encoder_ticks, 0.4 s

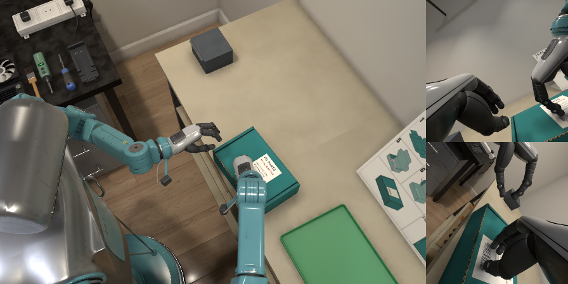R joints 72 29 -76 92 68 -48 -23, 539 -23 89, 25 1 -97, 20 98 6, 23, tips 15 27 125, 21 65 125, 4 66 125. L joints 22 27 -54 128 -43 -71 79, 491 97 146, 70 -15 -70, -71 -22 -67, 15, tips 15 -31 124, 21 -62 126, 4 -62 126. Torso joints 281. Base. Camera 297 -423 1209, 16 44 -89, 89 -44 -6
2866,2374,1179,3098,2823,1497,1789,23,15,27,125,21,65,125,4,66,125,2297,2356,1436,3504,1557,1239,2951,15,15,-31,124,21,-62,126,4,-62,126,281,0,0,2048

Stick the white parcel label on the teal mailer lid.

2858,2371,1176,3091,2821,1505,1783,22,15,28,124,21,66,125,4,66,125,2298,2357,1436,3503,1558,1239,2951,16,15,-31,125,21,-62,126,4,-62,126,281,0,0,2048
